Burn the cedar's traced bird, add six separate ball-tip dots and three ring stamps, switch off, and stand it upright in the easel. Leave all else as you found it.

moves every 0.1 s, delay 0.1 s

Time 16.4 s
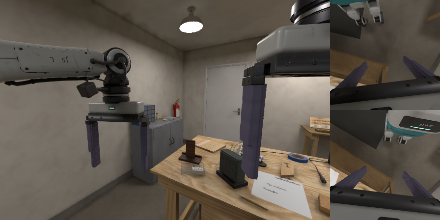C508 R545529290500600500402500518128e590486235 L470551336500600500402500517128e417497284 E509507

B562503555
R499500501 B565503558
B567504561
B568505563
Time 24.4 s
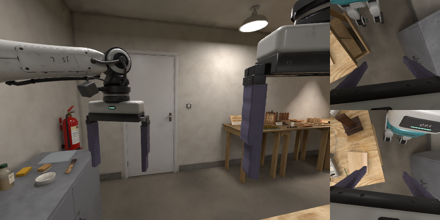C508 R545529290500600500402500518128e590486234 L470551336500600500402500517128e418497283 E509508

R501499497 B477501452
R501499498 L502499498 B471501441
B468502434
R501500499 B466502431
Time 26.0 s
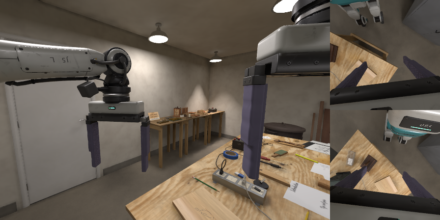C508 R545529290500600500402500518128e590486235 L470551336500600500402500517128e418497284 E509507

B519499459
B510499477
hold
R498499499 L497499498
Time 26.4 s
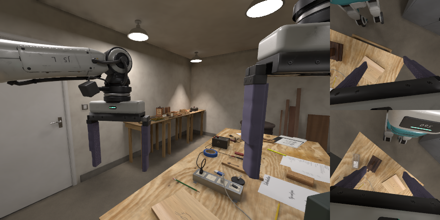C508 R546529290500600500402500518128e590486234 L470551336500600500402500517128e418497283 E509508

hold
hold
L501501501
hold
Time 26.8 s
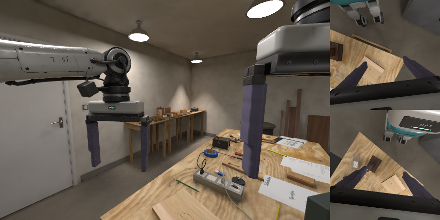C508 R545529290500600500402500518128e590486235 L470551336500600500402500517128e417497283 E509507

hold
hold
hold
E498509
E491532
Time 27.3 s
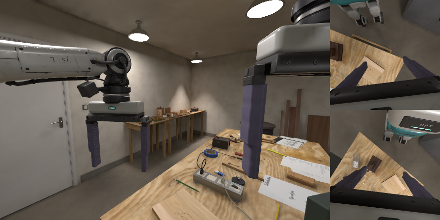C508 R545529290500600500402500518128e590486235 L470551336500600500402500517128e417497284 E509508

E481564
E474591
E471601
E474590
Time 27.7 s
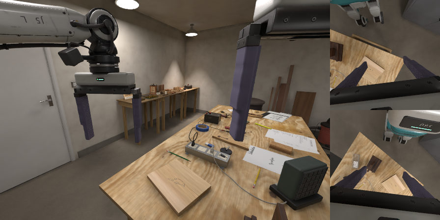C524 R540523293500600500400500510128e589480242 L462545333500600500400500510128e413491277 E505523

E482561
hold
hold
hold
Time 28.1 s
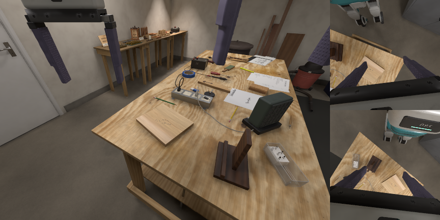C539 R535517297500600500400500502128e588474250 L454540331500600500400500502128e410485271 E500539

hold
hold
hold
R514503498501500500460e517508501 L509510510505500500472
R530507495503500500460e532515496 L519522521509501500500
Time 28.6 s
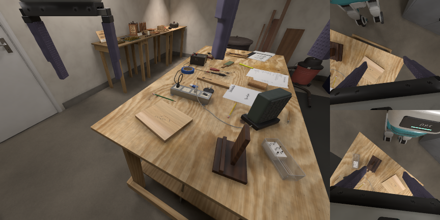C539 R536517297500600500400500502128e591476250 L454540332500600501400500502128e410485271 E500539

R545511494504501500460e541518486 L529531529512501500500e504510514
R552513494504501500500e546525485 L534535533515501500500e506512517
R554516495505501500460e547533488 L535538536516501499500e513509516
R555519496505501499462e544536485 L536539537516501499500
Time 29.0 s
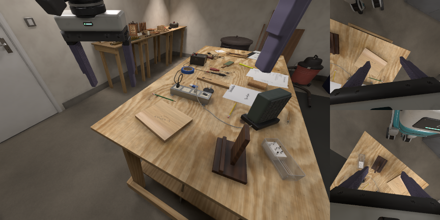C539 R556522294500600507400499503094e610487244 L467554344500598520400500503100e415489278 E500539

R555522499505501499500e539539485 L537540537515501499500
R553525502505501499500e536545489 L537539537514501499500
R551529506505501499500e531546489 L536539537512500500500
R548533510505501499500e526547489 L536539537511500500500e534524524
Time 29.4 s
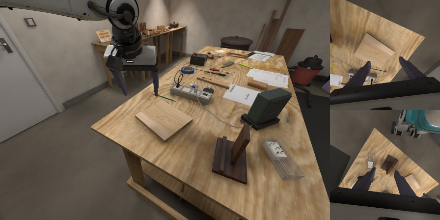C539 R579532294500599515400500504067e627506237 L483571360502592540400500504100e429494287 E500539

R543536514505501499500e521547491 L535538535509501499500e531532525
R538539518505501499500e516543490 L533536532508501499500e532532521
R532543523505501499500e511535489 L527530527506500499500
R527545526504500499500 L521522520504500500500
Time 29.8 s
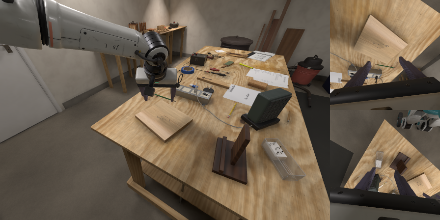C539 R598549301501597523400500506067e634525232 L498588374502587550400500505100e443508295 E500539

R520546529504500500500 L511512512
R514547531503501500500
R508545532503501499500
R504542532
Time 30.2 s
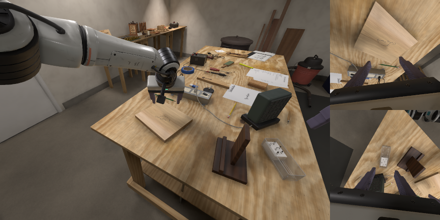C539 R606570313501596527400500506067e635532232 L503592378502585552400499505100e446511297 E500539

R501535527502500500500
R499526521
R499514512
hold
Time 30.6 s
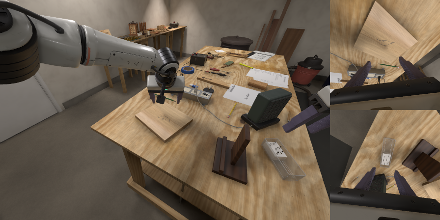C539 R607584324502596529400500506067e635531236 L502592378502585552400499505100e446511297 E500539

hold
hold
hold
R500513500 L500515501e497512505
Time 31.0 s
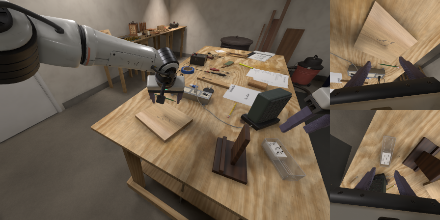C539 R607584324502596529400500506067e635531236 L502592378502585552400499505100e446511297 E500539

R500528500501501500500 L500531502e498521508
R500540501 L501540502e500527509
R500545501500501500500 L501540501e499529508
R500545500 L500534500
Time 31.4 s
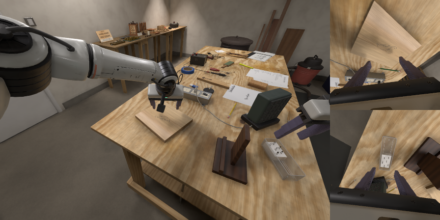C539 R607600324502596530400500508067e635535235 L502608379502585552400499505100e446522301 E500539

R500539499e501510502 L499524500
R500529499e501509501 L497512494500499499500
R500519500e500506501 L492504487500497500500e489497500
R500509501e500502500 L487504479499495500500e483496500
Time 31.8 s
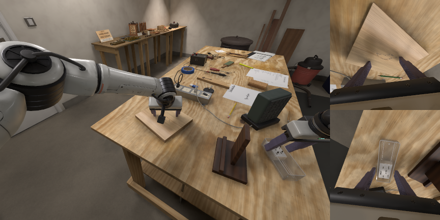C539 R607613324502596529400500508067e635538236 L501613377502585553400500504100e444525301 E500539

L483504473499494500500
R500500500 L481504468499493500500
L479504465499492500500
R500500500 L478504465498492500500
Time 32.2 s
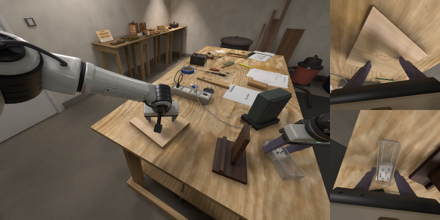C539 R607615324502595530400500508067e635538236 L493613364496584554400500493100e437519300 E500539

L477504464498492500500
L477504464498492500500
L477504465498492500500
L479504467499492500500
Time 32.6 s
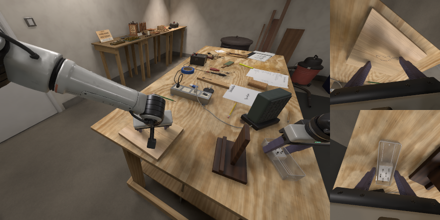C539 R607614324502595530400500508067e635538236 L484613350491585553402500482100e431513298 E500539

L481504470499492500500
L485504475498494500500
L488504482498496499500
L493504490
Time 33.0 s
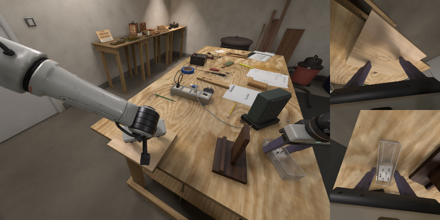C539 R607614324502595530400500508067e635538236 L478613341487584552403500475100e427511296 E500539

L496504495
L498504497498499500500
hold
hold
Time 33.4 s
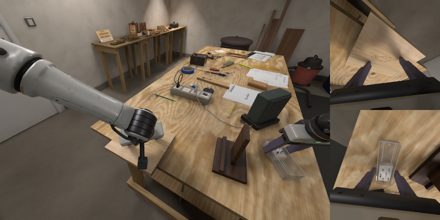C539 R607614324502595530400500508067e635538236 L477613339486585551403500474100e427511296 E500539

R500500500500500500483 L497488499499499499460
L494472501499498498460
L487462510501497496460e476479484
L477464517502494492460e464483480
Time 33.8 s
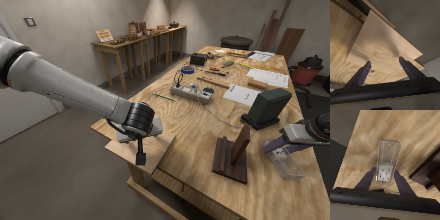C539 R607614324502595530400500508066e635538236 L475605340487585551404502472083e421505292 E500539

L469471521503490486476
L466479522503486480500e442512478
L469485519503483477500e442524478
L473490515502483476500
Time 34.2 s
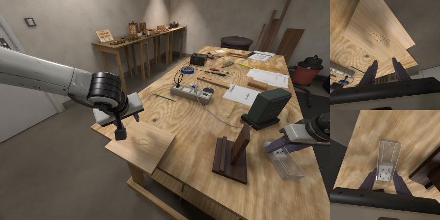C539 R607614324502595530400500508053e635538236 L462593349499585553414526457048e397509283 E500539

L478494511501483475500
L481496508500483475500
L483499505499483474500
L484501503498483474500
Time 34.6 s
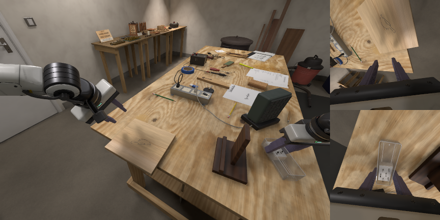C539 R607614324502595530400500508053e635538236 L452591354517582555444554437048e380519272 E500539

L486502501496484474500
L488502500495485474500e481517477
L489504499493485475500
L490504498492485475500
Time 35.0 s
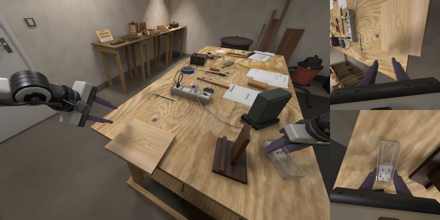C539 R607614324502595530400500508053e635538236 L446592354535576555485563424048e371527262 E500539

L491505497491486474500
L491506496490487474500
L491507495489488475500
L492508493488488475500
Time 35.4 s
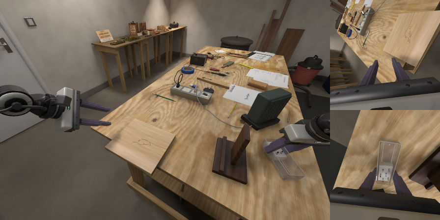C539 R607614324502595530400500508053e635538236 L442594353552567553525548416048e366535254 E500539

L493508493487489475500
L493508493485490475500
L494508492484491475500
L495509491484491475500
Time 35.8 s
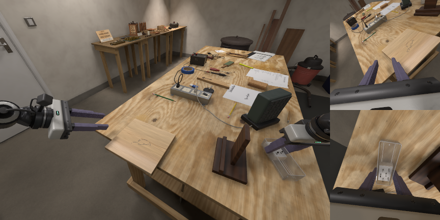C539 R607614324502595530400500508053e635538236 L439598350566556550551514415048e364541250 E500539

L495509490483492475500
L495509490481493476500
L496510489480494477500
L497511489480495477500
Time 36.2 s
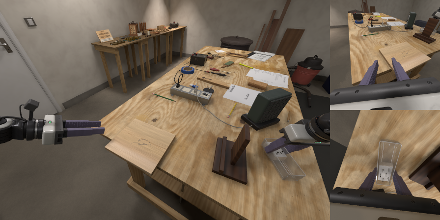C539 R607614324502595530400500508053e635538236 L436602345579543544558471424048e364546249 E500539

L496511489480496477500
L496511488479497478500e504508511
L496511487478499479500
L496512487477500479500
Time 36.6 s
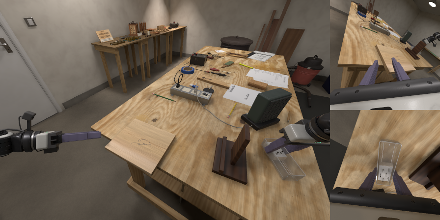C539 R607615324502595530400500508053e635538236 L434607340589527537545431444048e366550252 E500539

L496513486476500480500
L497513486477501481500
L497513486477503482500
L497513487478504483500
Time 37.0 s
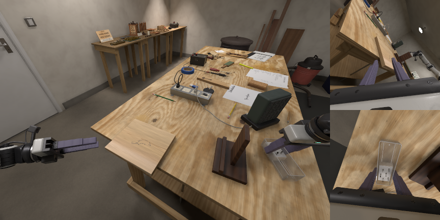C539 R607615324502595530400500508053e635538236 L432614333596510528516404478048e369557258 E500539

L497510489481503486500
L498508491485503489500
L499504495492502494500
hold
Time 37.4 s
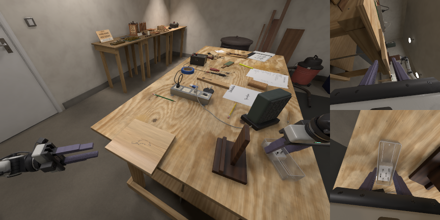C539 R607615324502595530400500508053e635538236 L431617329597500522500400500048e374564262 E500539

L500500500
hold
R500498500 L502501501
R500485500 L512501506500498500500e500496503
R500468501500501500500 L523500510500497500500
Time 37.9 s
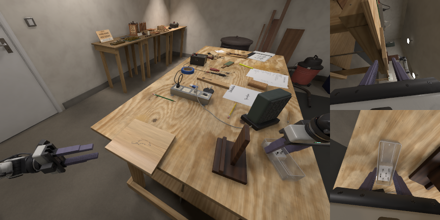C539 R607612324502595530400500508053e635538235 L433617330597500524500400500048e374563263 E500539

R499454503500503500500 L531499511
R498446506499507500500 L534500511500498501500
R495444514498514500500 L530501510
R493445521499521501500e487468533 L522500507500500500500
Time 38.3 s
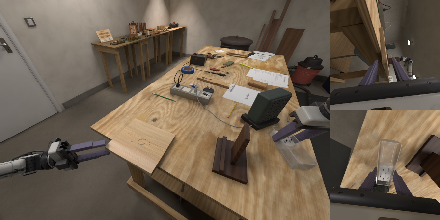C539 R607592326505596529401500516053e634532240 L446617334596500526500400500048e375562265 E500539

R490448528499525500500e481465540 L512500504
R489453533500528499500e474464544 L503500501
R486464537501527499500
R485472539501524499500
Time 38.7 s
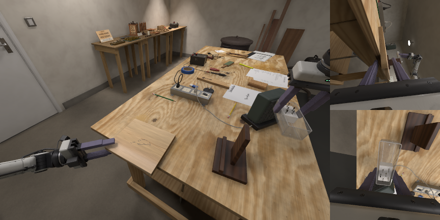C539 R603571339515596524415500553053e623517259 L450617336597500526500400500048e376563266 E500539

R487485535501518500500
R489495529502512500500
R495499516502506499500
R499500505
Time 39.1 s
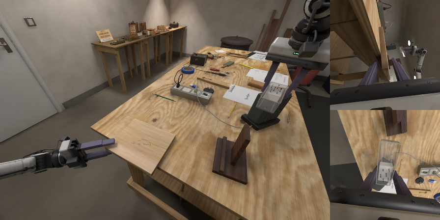C539 R597565353521596520431500572053e612513272 L450617336597500526500400500048e376563266 E500539

hold
hold
L500500500500500500460
L500500500500500500460
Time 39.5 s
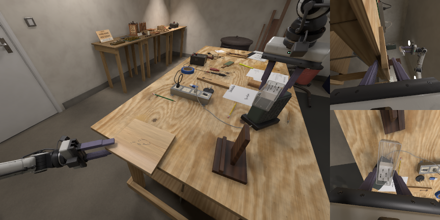C539 R597565353521595521431500572053e612513272 L450617336597500526500400500048e376563266 E500539

L500500500500500500460
hold
hold
L500500500500500500467
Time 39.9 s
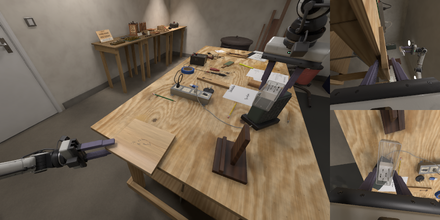C539 R597565353521595521431500572053e612513272 L450617336597500526500400500023e376563266 E500539

hold
hold
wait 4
L503485501
L507469501
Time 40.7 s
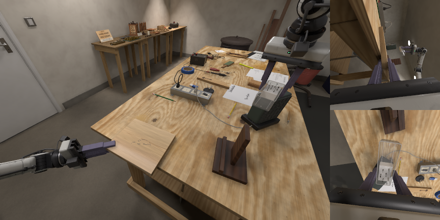C539 R597565353521595521431500572053e613513271 L450617336597501526501400500019e375562266 E500539

L513455501501501499500
L519452499501503498500
L530453497500506497500e498482503
L540458495500508497500
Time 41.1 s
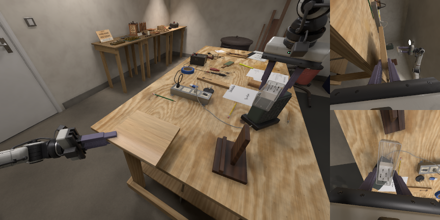C539 R597565353521595521431500572053e613513272 L457598336597502524502400500019e371552263 E500539

L546461495500509498500
L547462494500508498500
L547462494500508498500
L547463494501508498500e513487521
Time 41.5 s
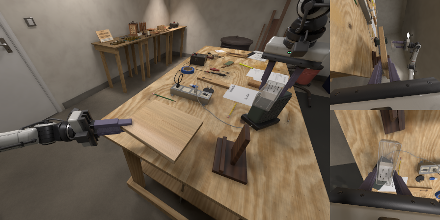C539 R597565353521595521431500572053e612513271 L477581333599502511502400500019e374547269 E500539

L547463494501507498500
L547463494500505498500
L545464495500504498500
L542466495500504499500
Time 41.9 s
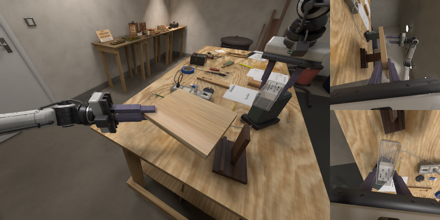C539 R597565353521595521431500572053e612513272 L500564330600502501502400500019e382541279 E500539

L535472496500503499500
L526479498500502498500
L513488499
L503495500
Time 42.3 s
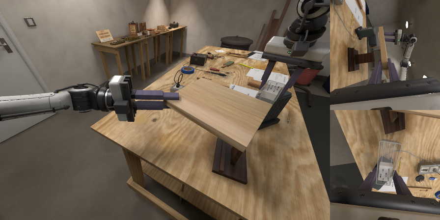C539 R597565353521595521431500572053e612513271 L512555328600501498501400499019e387537284 E500539

hold
hold
B500500501
B500500506
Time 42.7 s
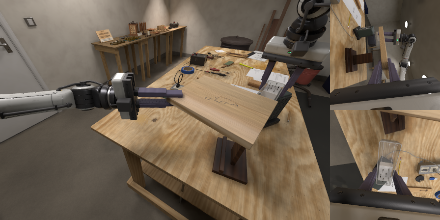C539 R597565353521595521431500572053e612513271 L512555329600501498501400499019e387537284 E500539

B500500516
B500500528
R498499500 B501500539
R498499501 L498499500 B501500549
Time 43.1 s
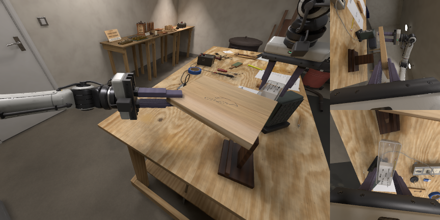C539 R597565354521595521431500572053e613513269 L512555329600501498501400499019e389537286 E500539

B501500558
R499500500 B501500565
B501500571
R499499500 B501500574
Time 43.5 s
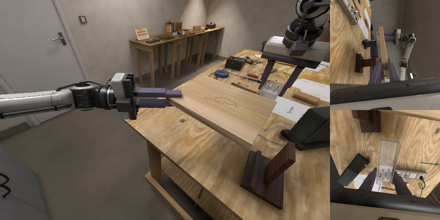C539 R597565354521596520431500572053e612513272 L512555329600501498501400499019e387537284 E500539

B501500576
B501500576
B501500574
B501500570
